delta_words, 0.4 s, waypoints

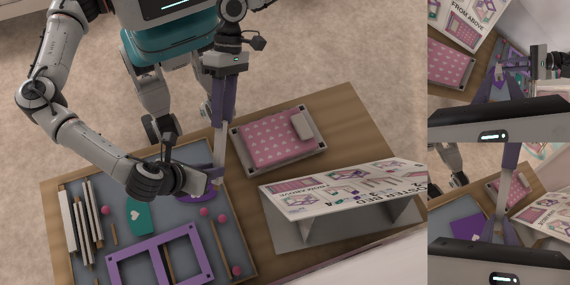R -7 837 285, 52 77 36, 83 -35 -44, 21. L 10 753 385, -8 71 -70, -56 -61 -56, 38. Base. Camera 963, -1 92 40, 100 1 0

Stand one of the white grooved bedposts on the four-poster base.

R right 0 tipaway 0 close 21 L left 2 down 22 near 23 tipaway 0 B500500500
